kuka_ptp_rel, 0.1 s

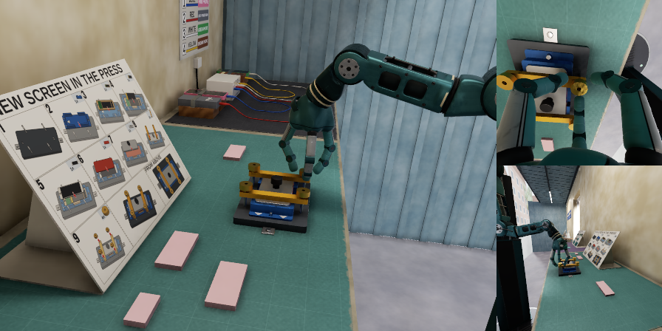R joints -54 -1 102 -8 -62 -168, 307 286 66, 0 0 -100, -74 -68 0, 40, tips 0 -28 153, 24 14 153, -25 14 152. Torso joints 838. Base. Camera -486 620 408, 90 -23 -37, -23 -97 5

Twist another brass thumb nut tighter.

PTP_REL {A1 -0.10, A2 -0.03, A3 -0.20, A4 -0.39, A5 0.15, A6 0.63}
GRIP(35.9)
SET_thumb({thumb_x 0.0, thumb_y 3.2, thumb_z -0.1})
SET_index({index_x -3.0, index_y -1.8, index_z 0.0})
SET_middle({middle_x 2.1, middle_y -1.6, middle_z 0.7})
